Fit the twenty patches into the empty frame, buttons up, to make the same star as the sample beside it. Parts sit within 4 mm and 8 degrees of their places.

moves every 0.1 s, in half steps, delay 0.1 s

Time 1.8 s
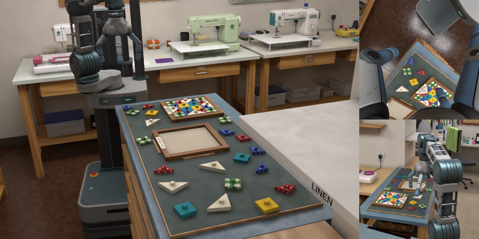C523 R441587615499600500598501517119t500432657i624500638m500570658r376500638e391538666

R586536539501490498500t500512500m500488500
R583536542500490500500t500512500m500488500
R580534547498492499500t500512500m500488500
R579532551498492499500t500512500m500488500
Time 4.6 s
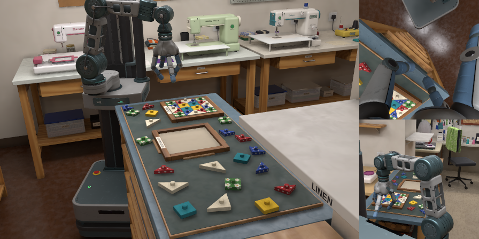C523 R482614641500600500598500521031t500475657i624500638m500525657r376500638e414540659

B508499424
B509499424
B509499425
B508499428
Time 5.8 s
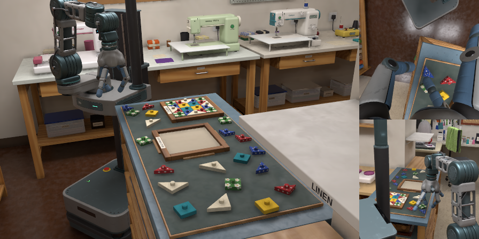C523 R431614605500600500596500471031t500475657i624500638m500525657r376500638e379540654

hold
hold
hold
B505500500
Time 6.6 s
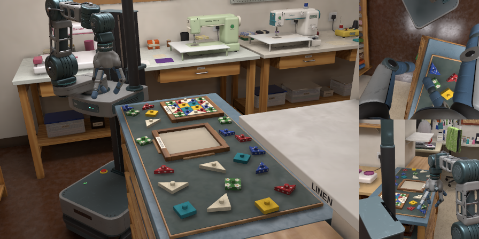C523 R428614600500600500596500471031t500475657i624500638m500525657r376500638e375540649

B557500498
B561500498
B560500498
B557500498
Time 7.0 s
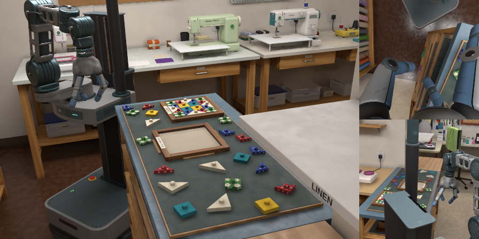C523 R411615577500600500595500470031t500475657i624500638m500525657r376500638e361540629

B550500498
B541500499
B529500499
B516500500
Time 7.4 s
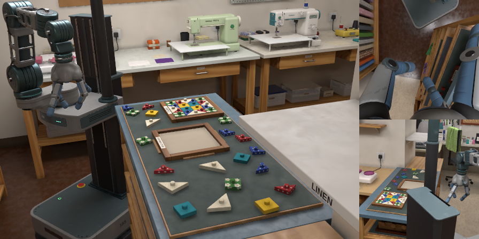C523 R399615560500600501595500470031t500475657i624500638m500525657r376500638e348540611

hold
hold
hold
hold
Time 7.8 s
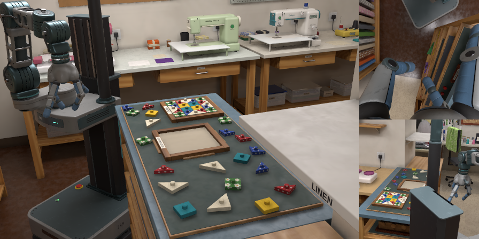C523 R398614558500600500595500470031t500475657i624500638m500525657r376500638e346540608

B500500501
B503500506
B508500515
B515500527
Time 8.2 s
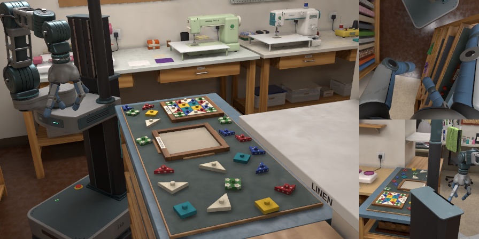C523 R398614558500600500596500471031t500475657i624500638m500525657r376500638e346540607

B521501539
R501500498 B526501549
R503500500 B530502556
B534502563
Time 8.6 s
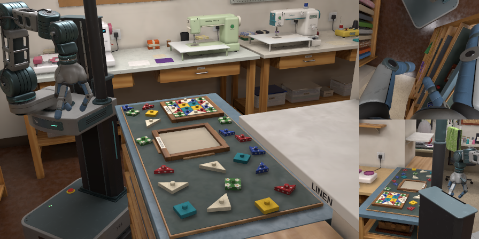C523 R405614555500600500598500481031t500475657i624500638m500525657r376500638e348540598

B537502569
B540503573
B542503577
B542503577
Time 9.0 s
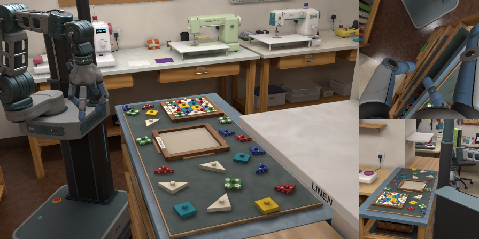C523 R421614550500600500600500505031t500475657i624500638m500525657r376500638e354540581

B542503576
B541503575
B539503572
B536503566
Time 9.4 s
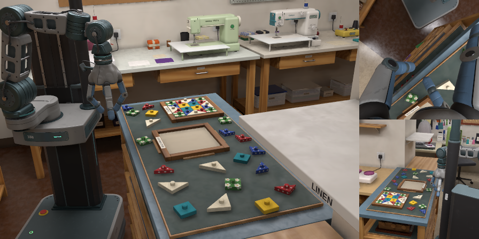C523 R437615550500600500596500528031t500475657i624500638m500525657r376500638e365540564

B533502559
B529502551
B524502543
B518501533
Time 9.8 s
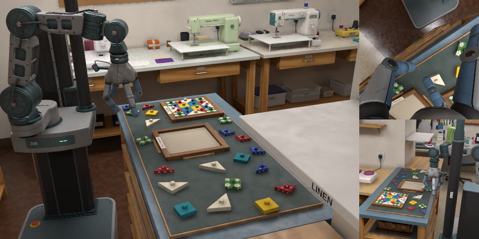C523 R450615552500600500590500544031t500475657i624500638m500525657r376500638e377540553

B513501521
B507501512
R498500499
hold
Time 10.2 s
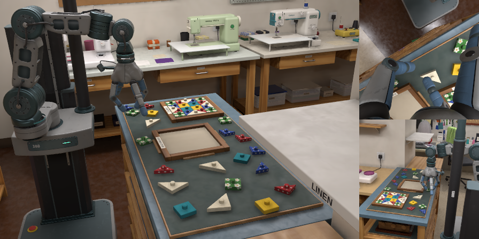C523 R453615552500600500587500549031t500475657i624500638m500525657r376500638e382540548

hold
hold
B501500500
B509500502
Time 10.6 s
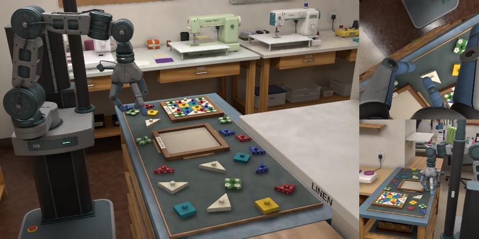C523 R453615552500600500587500549031t500475657i624500638m500525657r376500638e382540548

B523500505
B538500508
B548500508
B553500510
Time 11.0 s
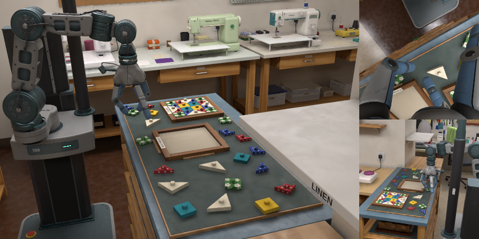C523 R457615543500600500586500551031t500475657i624500638m500525657r376500638e385540540

B552500511
B546500511
B534500509
B519500505
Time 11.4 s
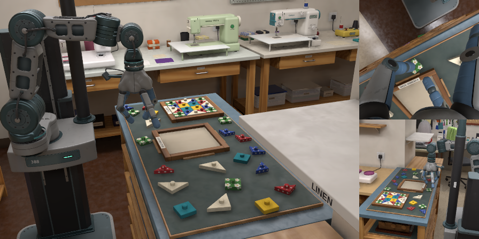C523 R464615525500600500584500554031t500475657i624500638m500525657r376500638e392540519

hold
hold
hold
hold
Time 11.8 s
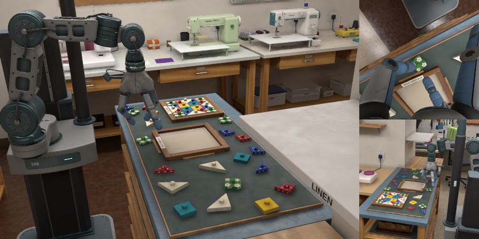C523 R465614523500600500584500554031t500475657i624500638m500525657r376500638e394540515

hold
hold
R501510498 B500500500
R503520500
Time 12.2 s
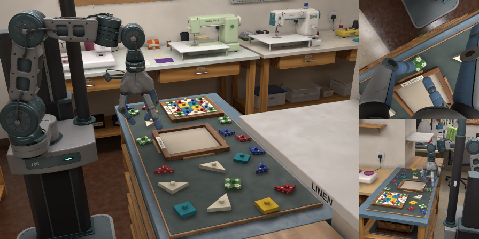C523 R465615523500600500584500554031t500475657i624500638m500525657r376500638e394540515

R506528499500502500500
R506532499
R504536498
R503536500
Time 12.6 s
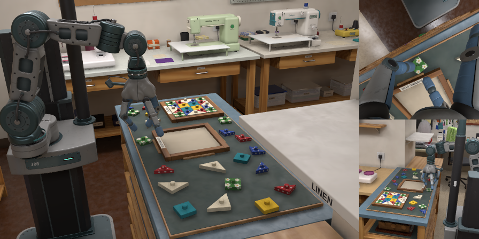C523 R466621523500600500584500554031t500475657i624500638m500525657r376500638e396540515

R503532500
R500526500
R500520500
R500516500
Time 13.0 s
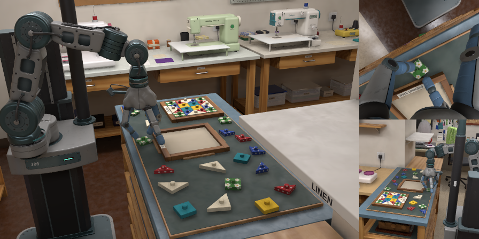C523 R466627523500600500584500554031t500475657i624500638m500525657r376500638e397541515

R500512500
R500508500t500505500m500495500
R498504499
R498502499t500505500m500495500
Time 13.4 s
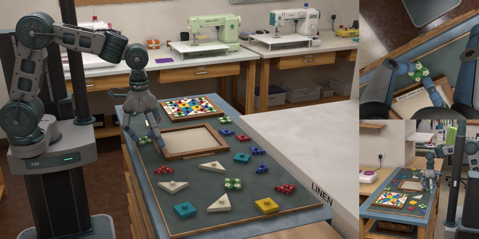C523 R466630523500600500584500554027t500477657i624500638m500523657r376500638e398541515

R500504500t500505500m500495500
Rt500505500m500495500
R500506500t500502498m500496498
Rt500504497i497500503m500494496r503500503
